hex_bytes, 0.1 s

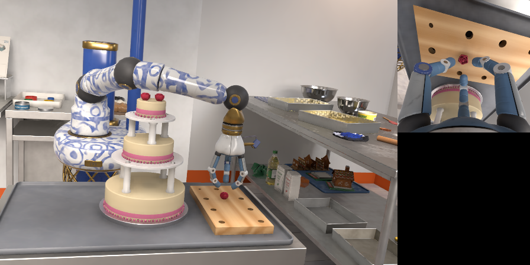R 118 400 1181, 0 100 1, -6 1 -100, 38, tips 0 -27 146, 23 14 147, -23 13 147. Base. Camera 480, 2 21 98, 100 -9 0

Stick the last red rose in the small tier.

8008028787FF80E800BBE800800800800800800800800800800800800
